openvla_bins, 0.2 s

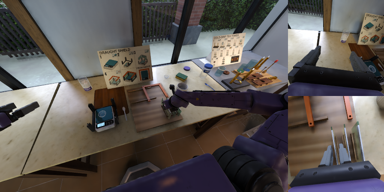R 148 70 640, -12 29 95, 96 -21 19, 23. L -555 45 441, -6 -40 91, 100 -5 4, 94. Base. Head -16 49. Camera 593, 0 -66 -75

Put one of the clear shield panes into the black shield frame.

128 128 128 128 128 128 0 128 128 128 128 128 128 255 128 128 128 128 128
